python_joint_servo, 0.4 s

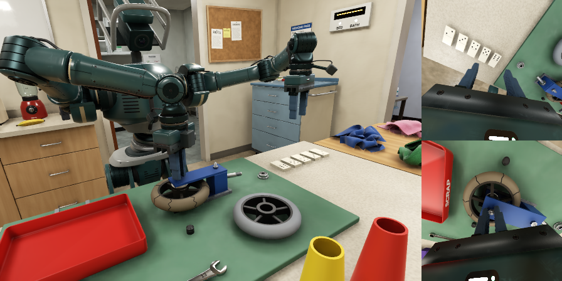R joints 112 15 -113 90 -68 75 33, 462 -34 102, -1 -1 -100, -55 83 0, 12. L joints 108 64 -90 90 -82 105 -137, 462 385 195, 0 0 -100, 27 -96 0, 56. Torso joints 379. Base. Camera 970 -215 360, -83 46 -31, 49 87 -5
right.servo_j([1.958, 0.270, -1.966, 1.570, -1.180, 1.315, 0.585])
right.gripper.move(0.012)
left.servo_j([1.877, 1.120, -1.577, 1.574, -1.433, 1.837, -2.392])
left.gripper.move(0.056)
torso.move(0.379)
base.move(0.000, 0.000, 0.000)

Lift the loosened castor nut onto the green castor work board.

right.servo_j([1.884, 0.298, -1.864, 1.565, -1.258, 1.388, -0.306])
right.gripper.move(0.007)
left.servo_j([1.878, 1.119, -1.577, 1.572, -1.433, 1.838, -2.392])
